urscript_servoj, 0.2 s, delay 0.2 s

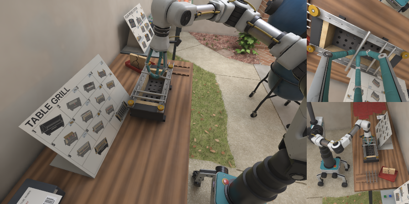R joints 112 38 -93 99 101 -93 -31, 635 -153 1028, 7 0 -100, -4 100 0, 5, tips 0 -15 200, 5 4 199, -5 3 200. Torso joints 294. Base. Camera 447 443 1462, 22 -68 -70, -94 -34 3
servoj([1.9551, 0.6578, -1.6273, 1.7276, 1.7556, -1.6274, -0.5451])
rq_move(247)
set_thumb([0.000, -0.015, 0.200])
set_index([0.005, 0.004, 0.199])
set_middle([-0.005, 0.003, 0.200])
set_torso([0.294])
set_base([0.000, 0.000, 0.0000])

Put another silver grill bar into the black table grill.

servoj([1.9353, 0.5797, -1.6352, 1.7105, 1.7413, -1.5803, -0.5785])
rq_move(255)
set_thumb([0.000, -0.009, 0.198])
set_index([0.000, 0.000, 0.197])
set_middle([0.001, -0.001, 0.197])
set_torso([0.292])
